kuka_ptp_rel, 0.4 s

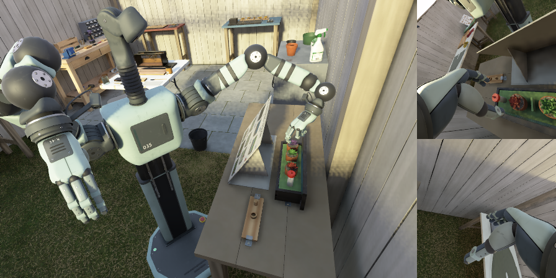R joints 162 26 53 79 76 -34 -43, 497 -210 1396, 0 0 -100, 100 0 0, 81, tips 13 -10 103, 18 89 104, 3 90 105, -11 90 102. L joints 148 48 -27 72 -30 -85 -112, 385 491 1102, -2 -1 -100, 10 100 -1, 62, tips 12 -2 105, 20 -76 106, 6 -76 105, -8 -34 56. Torso joints 825. Base. Camera 857 -151 1693, -71 37 -60, 53 84 -12

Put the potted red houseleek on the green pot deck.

L: PTP_REL {A1 3.44, A2 -0.14, A3 -0.17, A4 -0.89, A5 0.65, A6 -3.40, A7 1.34}
L: GRIP(61.9)
